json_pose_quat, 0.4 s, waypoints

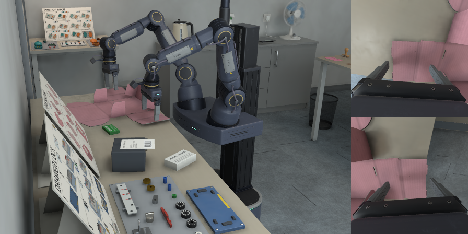R 459 -304 42, 0 10 -99, 0 -99 -10, 110. L 461 142 40, -1 -11 -99, -1 -99 11, 110. Base. Camera 1228 1650 659, -48 -80 -35, -86 51 1
{"right": {"position": [0.459, -0.304, 0.042], "rotation": [0.051, -0.999, 0.000, 0.000], "gripper": 0.110}, "left": {"position": [0.461, 0.142, 0.040], "rotation": [0.054, 0.999, -0.005, -0.002], "gripper": 0.110}, "base": [0.000, 0.000, 0.000]}

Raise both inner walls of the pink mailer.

{"right": {"position": [0.460, -0.298, 0.026], "rotation": [0.101, -0.995, 0.000, 0.003]}, "left": {"position": [0.463, 0.136, 0.024], "rotation": [0.103, 0.995, -0.006, -0.001]}}
